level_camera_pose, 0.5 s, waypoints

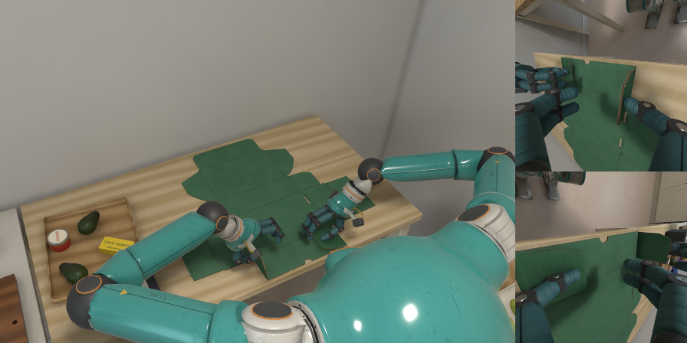R 184 987 830, -57 75 -32, -66 -66 -36, 58, tips 0 -37 136, 12 38 139, -12 38 139. L 46 945 757, 53 79 30, -70 61 -37, 61, tips 0 40 137, 12 -38 138, -12 -38 138. Base. Camera 1028, 2 67 74, 100 -3 0
R546747457443575468434434464058t500500500i500500500m500500500 L511736439553579530430561463061t500500500i500500500m500500500 B500500500

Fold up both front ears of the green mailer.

R546748457442575468434434465069t500489503 L524742446558575532434566465060t500499500
